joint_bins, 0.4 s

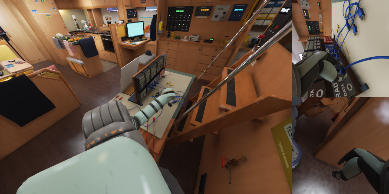R joints -27 31 -25 74 12 1 12, 132 -339 610, 0 0 -100, 99 17 0, 13, tips 13 22 105, 13 57 105, 6 37 62. L joints 11 26 13 96 9 -113 47, 372 561 944, -46 50 -73, -74 -68 1, 3, tips 4 -27 103, 13 -48 105, 5 -38 53. Torso joints 352. Base. Head 62 42. Camera 46 75 1488, 33 66 -68, 88 -47 -3

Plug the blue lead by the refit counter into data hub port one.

128 128 128 129 128 128 128 40 128 128 128 128 128 128 128 128 128 154 161 104 62 127 197 114 0 128 128 128 128 128 128 128 128 128 128 128 128 128 128 128
